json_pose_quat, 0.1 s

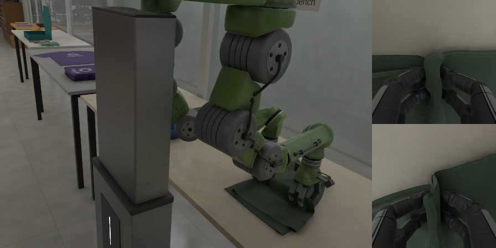R 450 -152 818, 0 0 -100, -100 -1 0, 4, tips 18 -11 143, 18 9 143, -18 11 144, -18 -10 144. L 445 27 817, 0 0 -100, 100 0 0, 2, tips 19 10 144, 18 -8 143, -18 -9 144, -18 9 144. Base. Camera -416 -685 1459, 52 76 -38, 84 -54 6
{"right": {"position": [0.450, -0.152, 0.818], "rotation": [0.003, 0.709, -0.705, 0.000], "gripper": 0.004, "thumb": [0.018, -0.011, 0.143], "index": [0.018, 0.009, 0.143], "middle": [-0.018, 0.011, 0.144], "ring": [-0.018, -0.010, 0.144]}, "left": {"position": [0.445, 0.027, 0.817], "rotation": [0.000, -0.706, -0.708, 0.002], "gripper": 0.002, "thumb": [0.019, 0.010, 0.144], "index": [0.018, -0.008, 0.143], "middle": [-0.018, -0.009, 0.144], "ring": [-0.018, 0.009, 0.144]}, "base": [0.000, 0.000, 0.000]}

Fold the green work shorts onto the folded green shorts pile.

{"right": {"position": [0.450, -0.152, 0.817], "gripper": 0.000, "thumb": [0.019, 0.016, 0.127], "index": [0.018, -0.029, 0.116], "middle": [-0.018, -0.028, 0.116], "ring": [-0.018, 0.029, 0.115]}, "left": {"position": [0.445, 0.027, 0.815], "rotation": [0.001, -0.706, -0.708, 0.002], "gripper": 0.000, "thumb": [0.018, -0.017, 0.126], "index": [0.018, 0.029, 0.116], "middle": [-0.018, 0.030, 0.115], "ring": [-0.018, -0.031, 0.115]}}
